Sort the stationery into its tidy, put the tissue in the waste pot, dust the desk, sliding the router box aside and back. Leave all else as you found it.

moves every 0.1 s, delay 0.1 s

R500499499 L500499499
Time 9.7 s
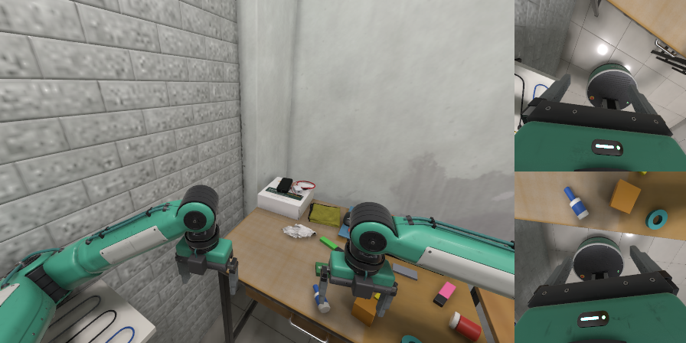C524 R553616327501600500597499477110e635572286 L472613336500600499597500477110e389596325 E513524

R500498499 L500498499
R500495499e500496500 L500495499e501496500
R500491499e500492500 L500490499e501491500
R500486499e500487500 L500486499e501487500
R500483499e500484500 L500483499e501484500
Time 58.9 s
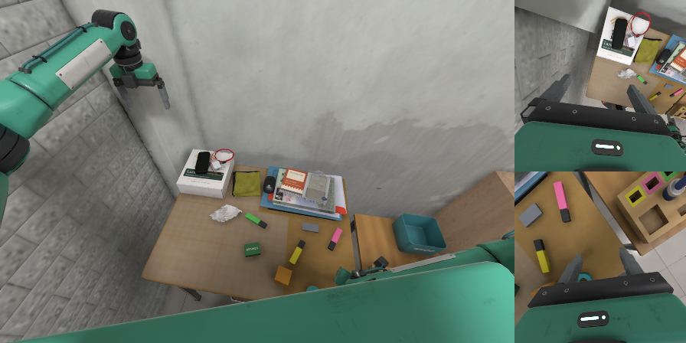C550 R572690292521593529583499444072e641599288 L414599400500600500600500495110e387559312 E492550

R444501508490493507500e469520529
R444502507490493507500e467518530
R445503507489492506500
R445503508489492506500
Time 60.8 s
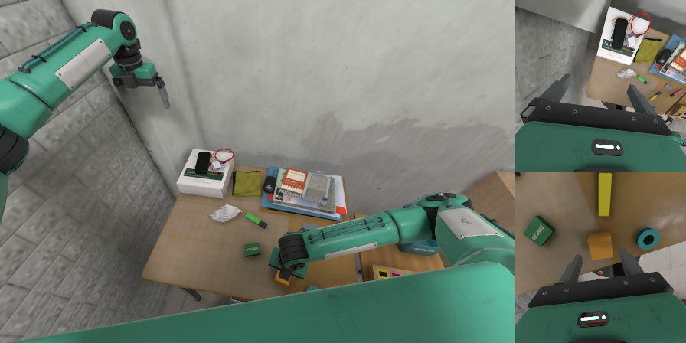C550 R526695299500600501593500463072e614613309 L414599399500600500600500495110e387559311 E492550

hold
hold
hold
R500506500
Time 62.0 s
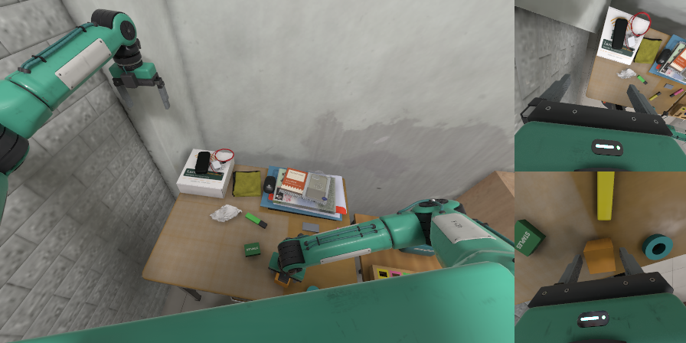C550 R526708300500600500593500463072e611617306 L414599399500600500600500495110e387559311 E492550

hold
hold
R500499499500500500468
hold
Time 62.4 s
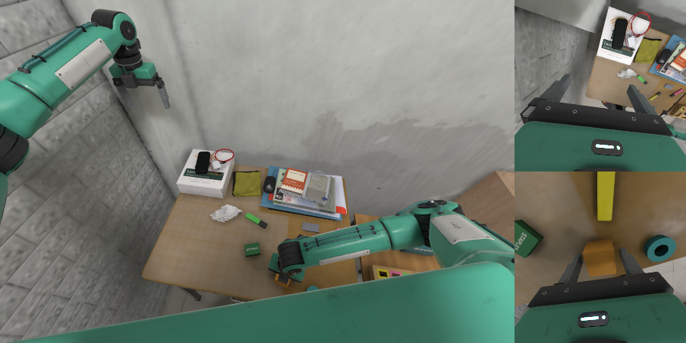C550 R526708300500600500593500463059e611618306 L414599399500600500600500495110e387559311 E492550

hold
hold
R500496499
R500490499
R500483499
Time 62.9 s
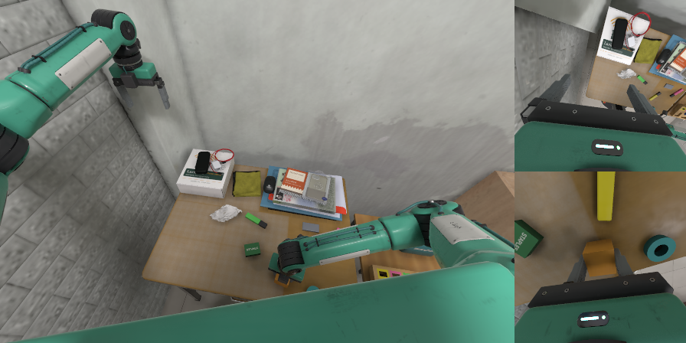C550 R526707300500600500593500463049e612617306 L414599399500600500600500495110e387559311 E492550

R500478499
R501478499
R501481499
R500488499e501494505
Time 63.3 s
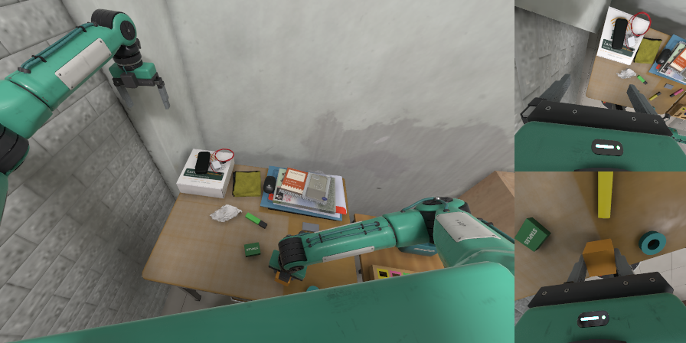C550 R526699300500600500593500463049e614614307 L414599399500600500600500495110e387559311 E492550

R500494499
hold
R500499499
hold
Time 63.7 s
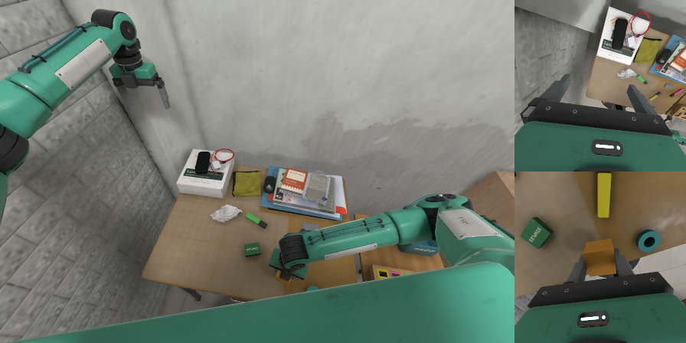C550 R526697300500600500593500463049e614614308 L414599399500600500600500495110e387559311 E492550

R505497498
R515493497500499500500
R529491494500497500500
R544492491500496500500e537476485
R553494489500496500500e544470480
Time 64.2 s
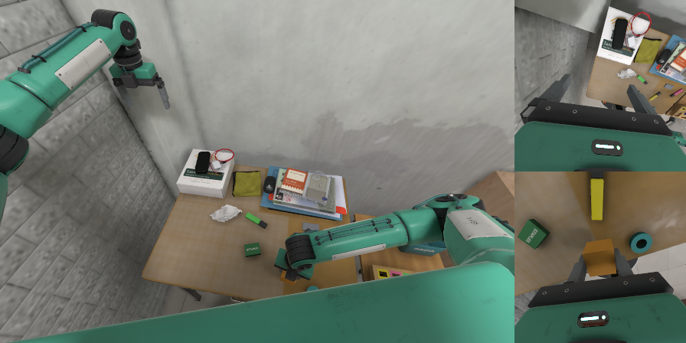C550 R537694297500600500594500466049e624608304 L414599399500600500600500495110e387559311 E492550

R557495488500496500500e545467475
R558495488500496500500e543465471
R557496488500496499500e540463470
R555496489500496499500
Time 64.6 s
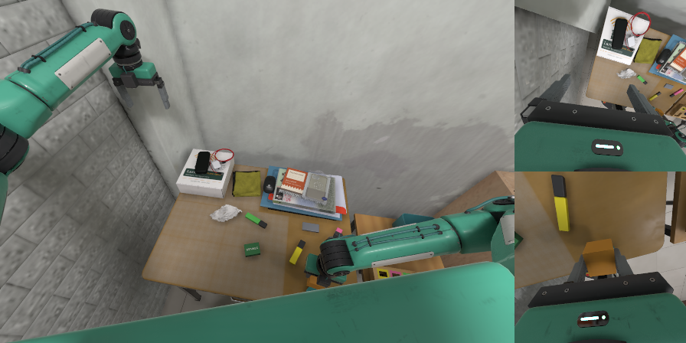C550 R558692294500600500596500471049e642593292 L414598399500600500600500495110e386558312 E492550

R556497489500496499500
R557497488500497500500
R556498489500497500500
R556498489500496500500
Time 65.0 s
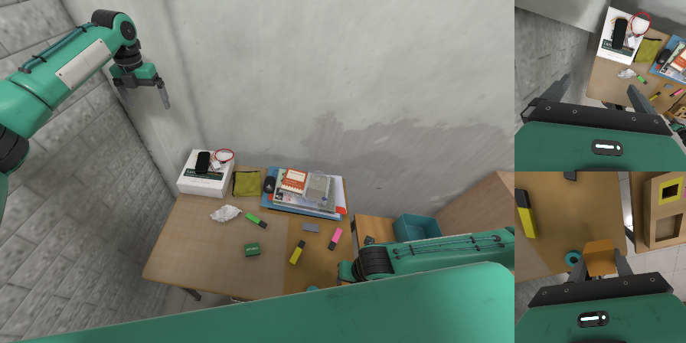C550 R582692289500600500597500476049e655577277 L414599399500600500600500495110e386559312 E492550

R556499489500496499500
R554500489500497499500
R550501490500497499500
R539504492501497500500
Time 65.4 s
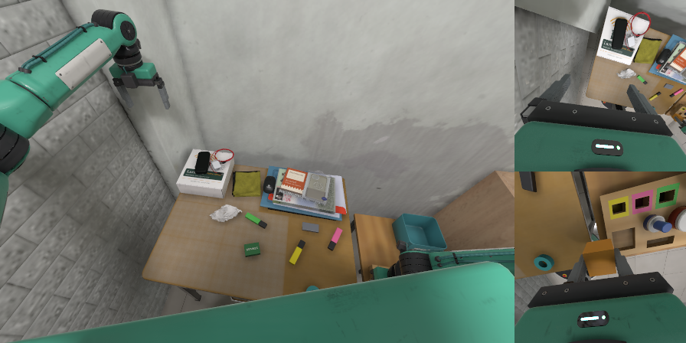C550 R605692285501600500598499481049e660564264 L414599400500600500600500495110e386559312 E492550

R524508495501498500500
R509510497
R502508499
R499505499
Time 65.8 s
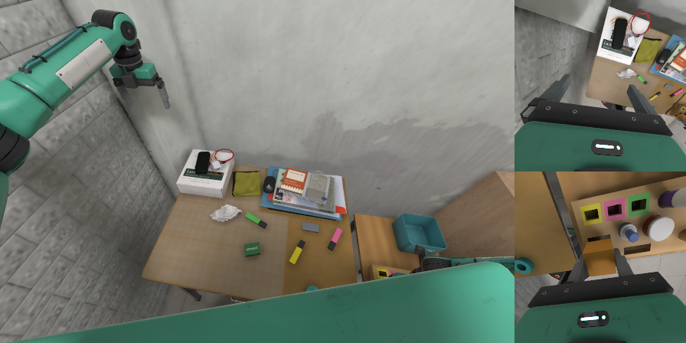C550 R614695283501600500599499484049e660563263 L414599400500600500600500495110e386559312 E492550

R499503499
hold
hold
hold
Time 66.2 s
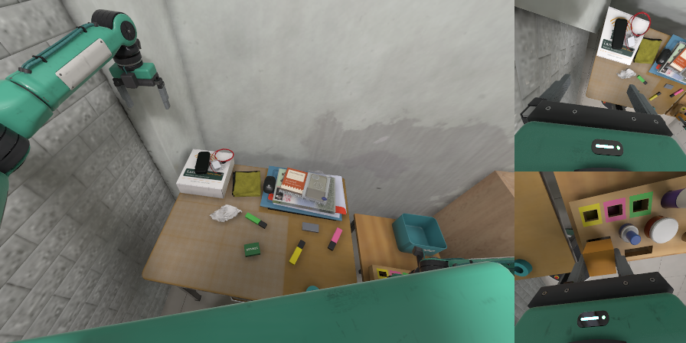C550 R614697283501600500599499484049e660564264 L414599400500600500600500495110e386559312 E492550

hold
hold
R498498499
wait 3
R500503500500499500500
R500506500
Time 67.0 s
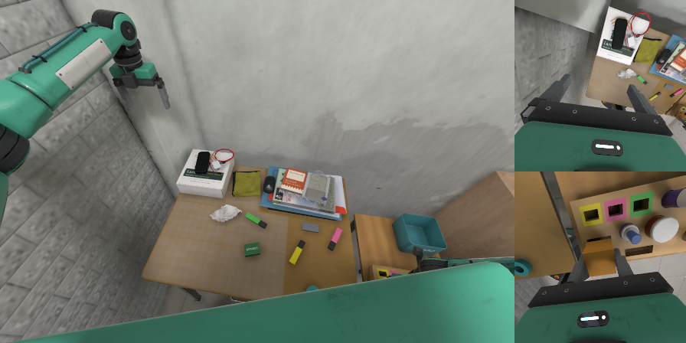C550 R614697283501600500599499484049e660564264 L414599400500600500600500495110e386559312 E492550

R500506500
R500504499
R499504499
R499505499
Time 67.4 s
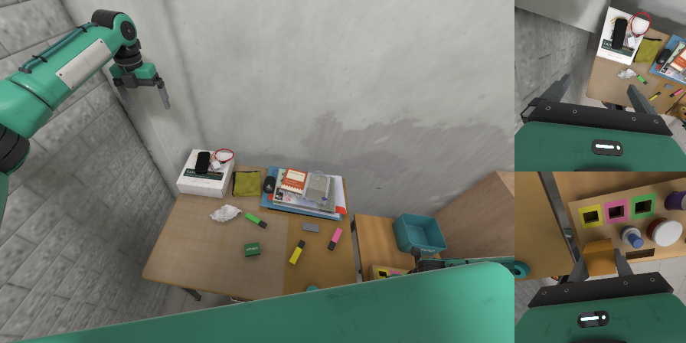C550 R614700284501600500599499485049e659566265 L414599400500600500600500495110e386559312 E492550

R499508499
R499509499
R499506499
hold
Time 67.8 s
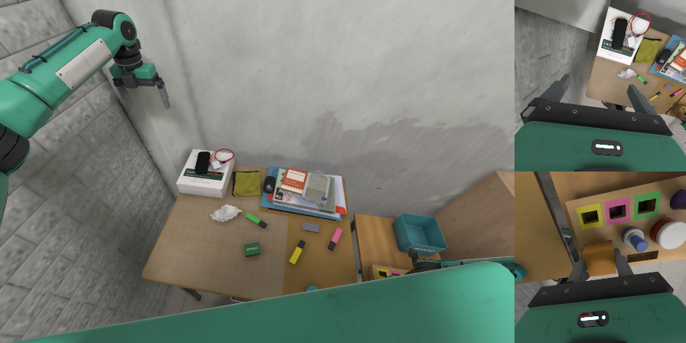C550 R614703284501600500599499485049e659569267 L414599400500600500600500495110e386559312 E492550

R500499498499500500500
hold
R499499499500500500500
hold
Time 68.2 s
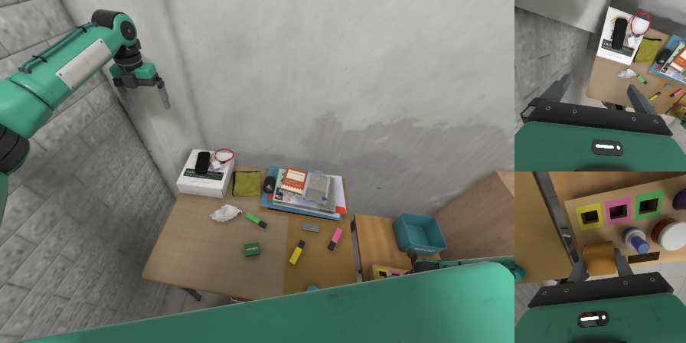C550 R614703283501600499599499485049e659569267 L414599400500600500600500495110e386559312 E492550

hold
R499499499500500500510
R499499499500500500506
hold
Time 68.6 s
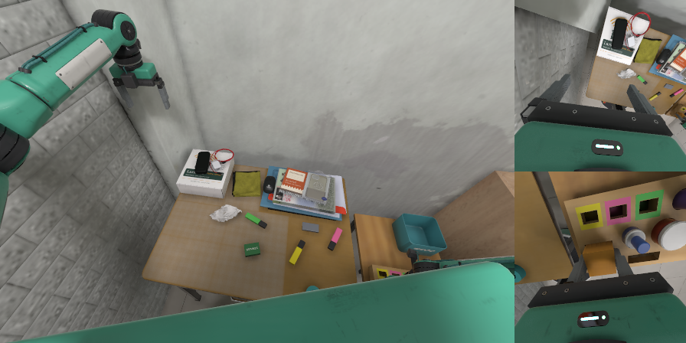C550 R614703283501600499599499485059e659569267 L414599400500600500600500495110e386559312 E492550

hold
R500498499
R500490499
R500481499
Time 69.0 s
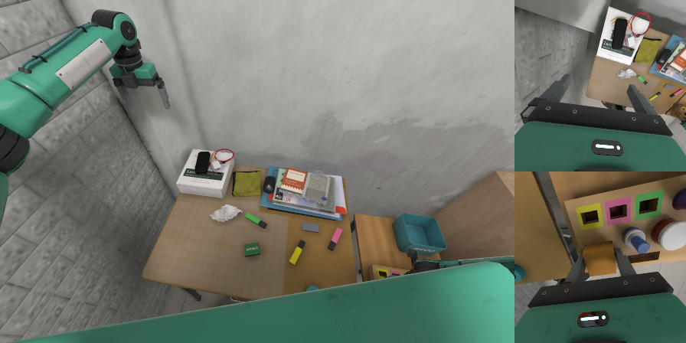C550 R614702283501600499599499485055e659568266 L414599400500600500600500495110e386559312 E492550

R499474499
R497474500501500500500
R485479504504498500500
R470487508507496499504
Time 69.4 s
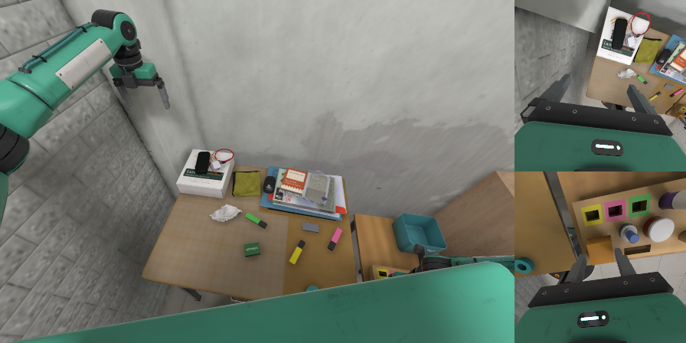C550 R612692284500600502599500486055e661562262 L414599400500600500600500495110e386559312 E492550

R456493512509496499500
R447497515509496499506e490530530
R444499516509495499500
R443499517509495499505
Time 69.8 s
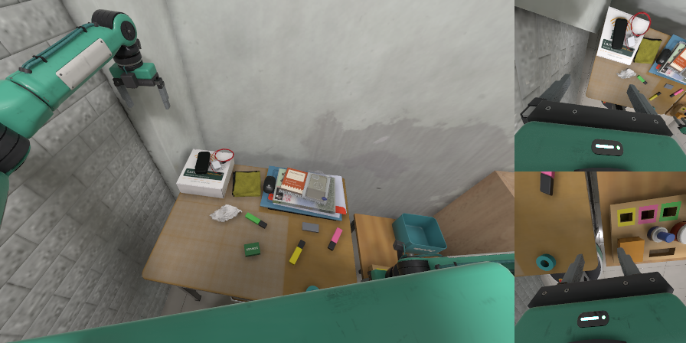C550 R592691291501599515600500492064e657572272 L414599400500600500600500495110e386559312 E492550

R444500514509496499500
R444500515509496500505
R444501515509496500500
R445501515509496500505e466542532
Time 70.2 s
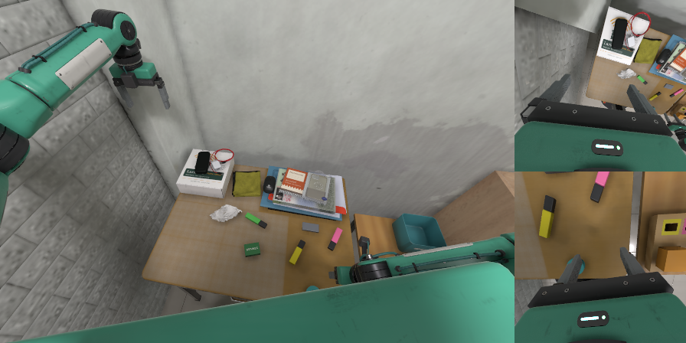C550 R568691298501596527600500498074e647590285 L414598400500600500600500495110e386559312 E492550

R443502515509495500500e461541533
R443502516509495500503e458539530
R443502515509496500500e456538527
R444502515509496501500e454535524
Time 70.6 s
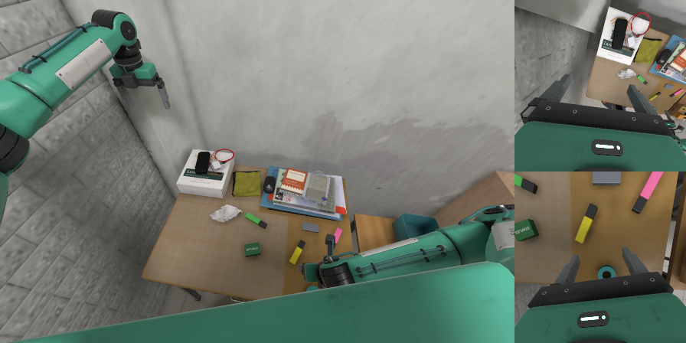C550 R545693305499592539600499505082e630607298 L414599399500600500600500495110e387559312 E492550

R445503515509496501500e454531521
R444503515509495501500e452528519
R443503515509495501500e450525516
R444504516509496501500e451522514
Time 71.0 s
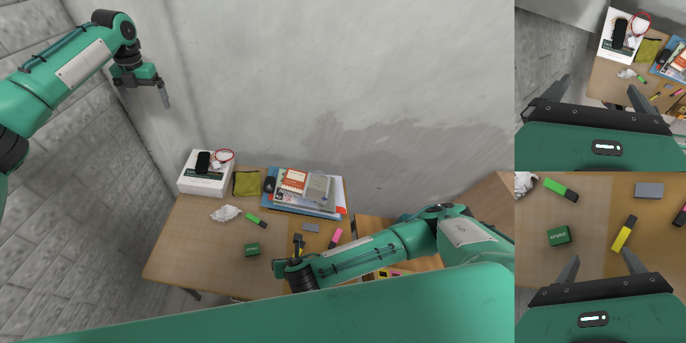C550 R518694312494585552599500512082e610620305 L414599399500600500600500495110e387559311 E492550

R448504514508496501500e453519511
R454505512507496501500e459515508
R466505509506497501500e469510505
R477505506504498501500e479507503
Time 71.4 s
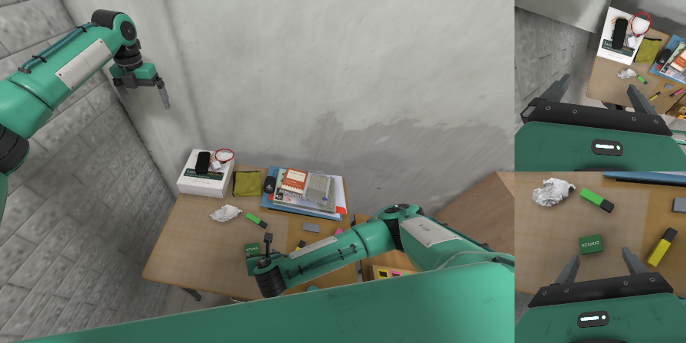C550 R502697317491580559599499516082e593627308 L414599399500600500600500495110e387559311 E492550

R489504502502499501500e489504501
R494503501501499501500
R498503500
hold
